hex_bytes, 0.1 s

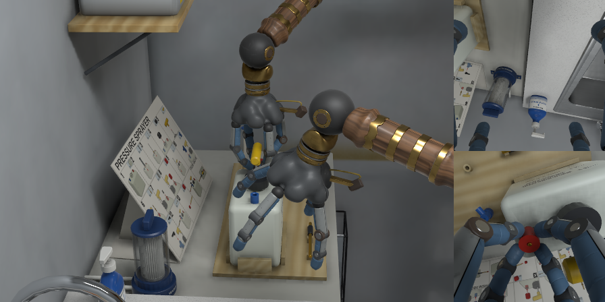R 54 869 1647, 0 100 -5, -92 -2 -38, 27, tips 0 -23 179, 23 -1 179, 0 23 180, -23 0 179. L 77 817 1272, -33 93 15, 66 35 -67, 195, tips 0 110 179, 110 0 179, 0 -110 179, -110 0 179. Base. Camera 1084, -1 45 89, 100 3 0

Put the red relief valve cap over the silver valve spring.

7F580380A7828B3726D938007ED801800800800800800800800800800800800800800800800000800800800800800800800800800800800800800800800
